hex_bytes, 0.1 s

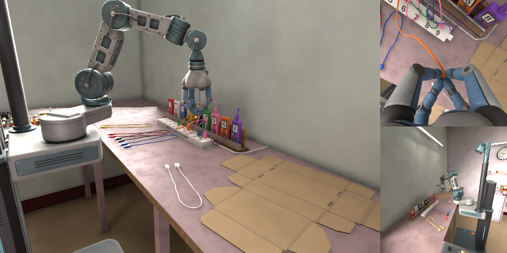R 27 231 942, 1 100 2, 37 2 -93, 6, tips 0 -17 155, 16 0 155, 0 8 151, -8 0 151. Base. Camera 416, 0 30 95, 100 -1 0

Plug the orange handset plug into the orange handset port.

8797B080E87C8958A5FFF800800800800800800800800800800800800800800800
